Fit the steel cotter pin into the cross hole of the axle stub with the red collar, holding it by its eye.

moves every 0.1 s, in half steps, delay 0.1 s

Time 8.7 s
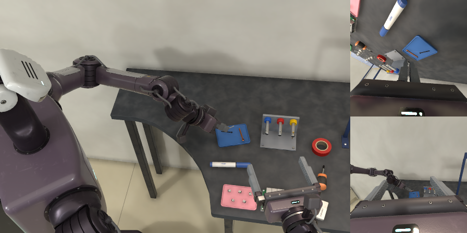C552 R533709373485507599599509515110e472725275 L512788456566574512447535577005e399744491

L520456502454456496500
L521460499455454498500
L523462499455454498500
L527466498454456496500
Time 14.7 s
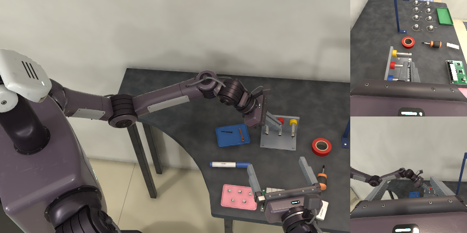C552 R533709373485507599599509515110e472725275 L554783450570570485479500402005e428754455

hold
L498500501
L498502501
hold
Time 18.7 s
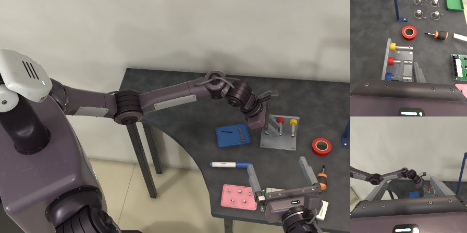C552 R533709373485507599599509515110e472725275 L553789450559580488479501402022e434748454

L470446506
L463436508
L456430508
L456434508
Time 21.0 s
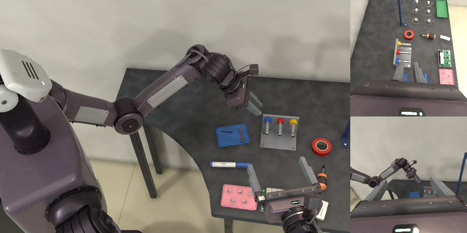C552 R533709373485507599599509515110e472725275 L537763453559580488479500402022e433751448

done
